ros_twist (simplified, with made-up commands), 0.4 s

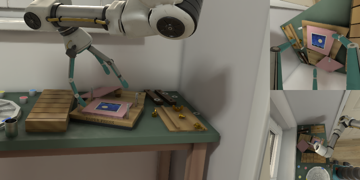R 461 -266 100, 26 -46 -85, 57 78 -25, 161, tips 0 -86 199, 85 25 198, -75 43 199. Base. Camera -451 -380 380, 95 2 -30, 4 -100 5

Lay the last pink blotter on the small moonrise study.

twist: {linear: {x: 0.043, y: 0.012, z: -0.023}, angular: {x: 0.20, y: 0.19, z: -0.34}}
gripper: {position: 0.163}
thumb: {thumb_x: 0.000, thumb_y: 0.000, thumb_z: 0.000}
index: {index_x: -0.008, index_y: 0.010, index_z: -0.001}
middle: {middle_x: 0.000, middle_y: 0.000, middle_z: 0.000}
cmd_vel: {linear: {x: 0.000, y: 0.000}, angular: {z: 0.000}}
